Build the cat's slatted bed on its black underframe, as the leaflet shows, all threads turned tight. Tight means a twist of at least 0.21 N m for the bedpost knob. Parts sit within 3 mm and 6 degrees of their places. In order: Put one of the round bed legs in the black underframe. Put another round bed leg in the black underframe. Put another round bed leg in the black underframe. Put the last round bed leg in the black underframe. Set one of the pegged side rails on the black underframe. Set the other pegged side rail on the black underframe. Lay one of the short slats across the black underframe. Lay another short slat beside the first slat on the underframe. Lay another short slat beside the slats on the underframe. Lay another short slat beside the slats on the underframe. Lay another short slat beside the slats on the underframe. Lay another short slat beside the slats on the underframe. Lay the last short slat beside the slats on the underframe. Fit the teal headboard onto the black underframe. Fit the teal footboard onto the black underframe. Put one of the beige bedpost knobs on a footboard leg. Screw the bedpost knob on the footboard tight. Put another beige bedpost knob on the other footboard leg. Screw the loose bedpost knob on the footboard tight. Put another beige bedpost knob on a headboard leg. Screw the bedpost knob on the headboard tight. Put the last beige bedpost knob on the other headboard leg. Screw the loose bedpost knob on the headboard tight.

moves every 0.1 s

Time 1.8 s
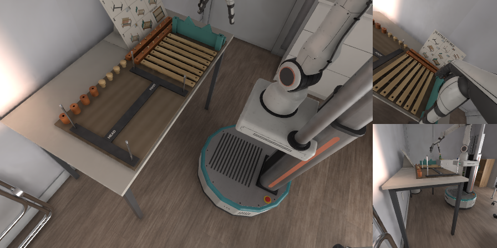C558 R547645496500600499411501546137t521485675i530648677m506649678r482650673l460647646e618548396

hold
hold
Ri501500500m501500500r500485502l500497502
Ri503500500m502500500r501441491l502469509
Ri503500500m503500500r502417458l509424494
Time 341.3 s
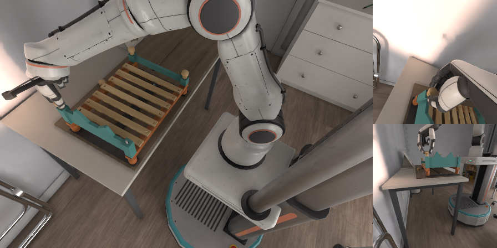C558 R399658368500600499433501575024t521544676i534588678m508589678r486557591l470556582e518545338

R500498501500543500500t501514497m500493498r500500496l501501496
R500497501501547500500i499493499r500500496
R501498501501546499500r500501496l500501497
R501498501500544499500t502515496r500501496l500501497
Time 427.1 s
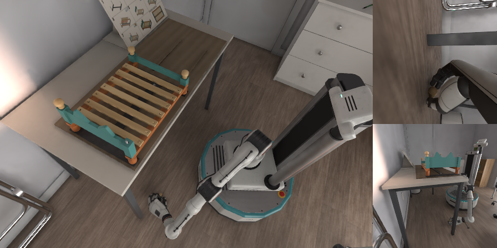C558 R484899344513561578404487526037t521537677i534595678m509596678r486557594l470555585e551773325

R499500500501502500500
Ri500501500
R500500501501501499500
R500500501501501499500
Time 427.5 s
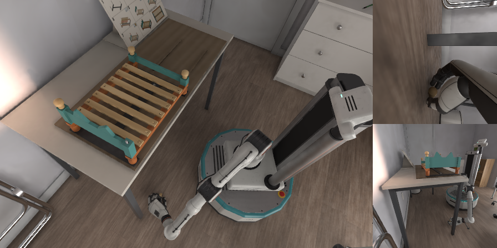C558 R484899344515560579405488528037t521537677i534595678m509596678r486557594l470555585e551775326

R500500501501502500500i500501500
hold
R500500500501501499500
R500500500501501499500
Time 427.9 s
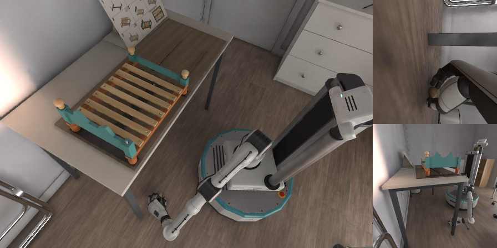C558 R484899344517558579405488529037t521537677i533595678m509596678r486557594l470555585e552778326

R500500501500502500500
R499500501500502500500
R500500501501502499500
R500500501
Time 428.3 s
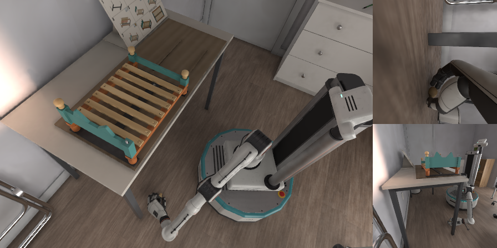C558 R483899344520557580406488532037t521537677i533595678m509596678r486557594l470555585e552781327

R500500501501501500500
Ri501502501
hold
hold
hold
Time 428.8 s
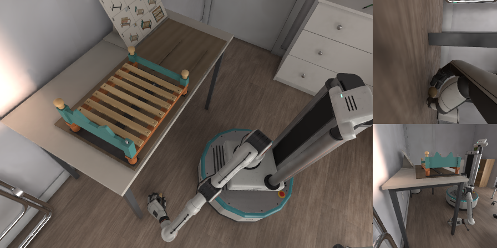C558 R483899344520557580406487533037t521537677i534595678m509596678r486557594l470555585e553783328

hold
R500501500t500506500i500495500m500494500
hold
Rt500506500i500494500m500494500
R501501500t500505500i500493500m500494500
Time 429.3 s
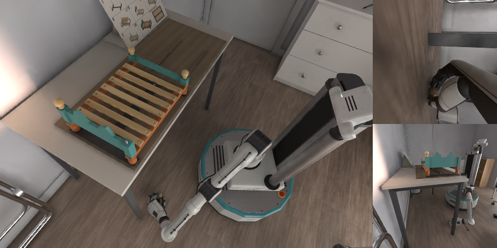C558 R483899344520557580406487533028t521542677i533593679m509590678r486557594l470555585e553783328

Rt500500499i501493499m500499499
Ri501491499
Ri500490499
hold
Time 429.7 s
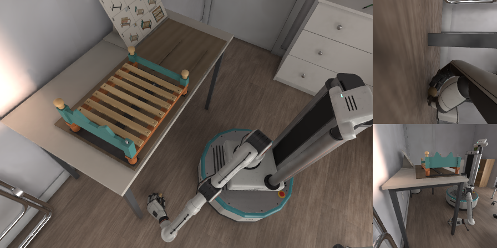C558 R483898344520556580406486533028t521542676i534591680m509590678r486557594l470555585e553784328

Rt500499500i500488498
Rt500503500i500492498m500499500r500500499l501500499
Ri500492497r500501496l501501497
Rt501505499m500498499r500500496l501500496
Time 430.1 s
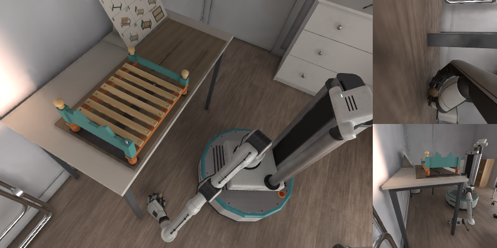C558 R483898344519556580406486533027t521542676i534590680m509589678r486557592l470555583e553784328

Ri499491497r500500496l500500496
R503502500499500498500m500498500r500501496l500501497
Rt500503500
hold
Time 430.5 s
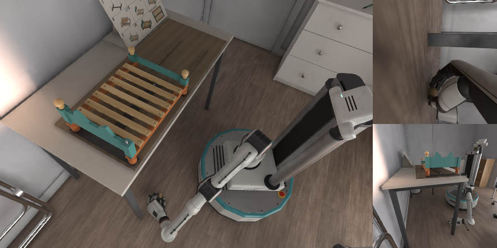C558 R483898344520556580406487532026t522543676i534590680m509588678r486558587l470557579e553783328

hold
R502499500
R501495500
R499492500
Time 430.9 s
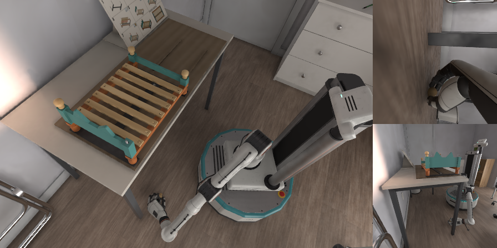C558 R483898344520556580406487533026t521541677i534587679m509588678r486558587l470557579e553782327

R498491500500500500500i500495499l500500499
R499494500
hold
hold
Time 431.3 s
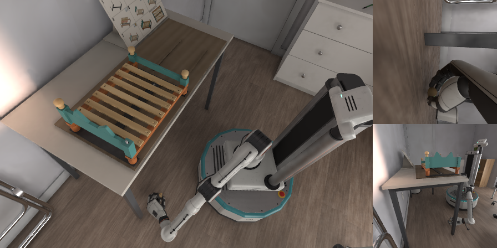C558 R483896344520556580406487533025t521541677i535587679m509587678r486558587l469557578e552779327

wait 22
R500498500
R500496500
R500492500e499493500
R500489500e500490500
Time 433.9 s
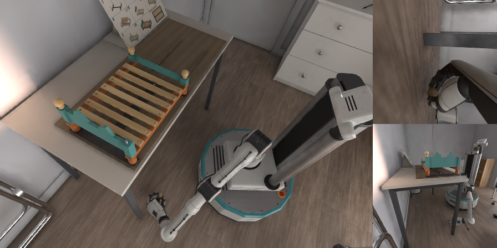C558 R483894344520556580406488532025t521541677i535587679m509587678r486558587l469557578e552778327

R500486500e500488501
R500483500e500485501
R500480500e500482500
R500477500e499478500
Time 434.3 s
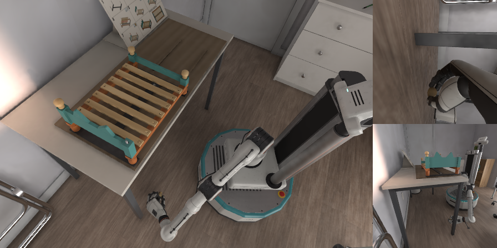C558 R483887344520556580406487533025t521541677i535587679m509587678r486558587l469557578e552771327

R500474500e499474499
R500475500e499475499
R501478500e500479500
R501479501e500481500
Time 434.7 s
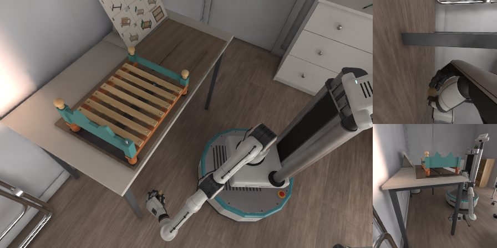C558 R483877344520556580406488532025t521541677i535587679m509587678r486558587l469557578e551760326

R500479500e500481500
R500480500e500482500
R500482500e501484501
R500480500e501482501
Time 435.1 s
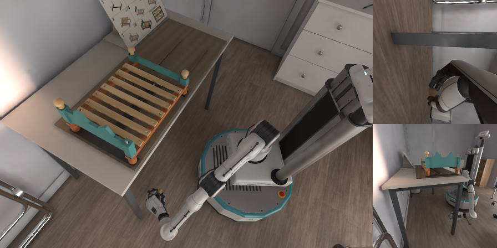C558 R483869344520556580406488532025t521541677i535587679m509587678r486558587l469557578e551752326

R500478500e500480500
R501478501e500479500
R501478501e500479500
R500479500e500481501
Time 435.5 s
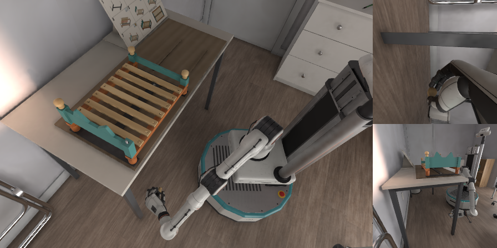C558 R483860344520556580406488533025t521541677i535587679m509587678r486558587l469557578e551742326

R500479500e500482500
R500480500e501482500
R500479500e500481500
R500479500e500481500
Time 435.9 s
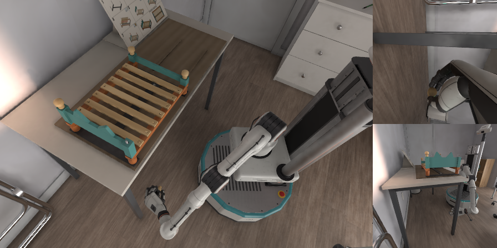C558 R483851344520556580406487533025t521541677i535587679m509587678r486558587l469557578e551734326

R501479501e500481500
R500479500e501481501
R500478500e500480500
R501480500e500482500
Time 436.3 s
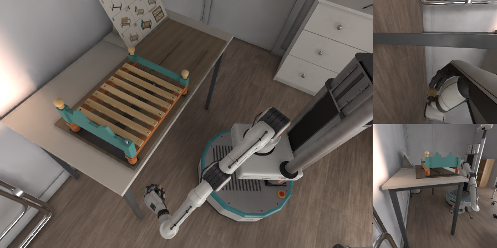C558 R483842344520556580406488533025t521541677i535587679m509587678r486558587l469557578e551725326

R501480501e500482500
R500480500e501482501
R500478500e500480500
R501478500e500480500
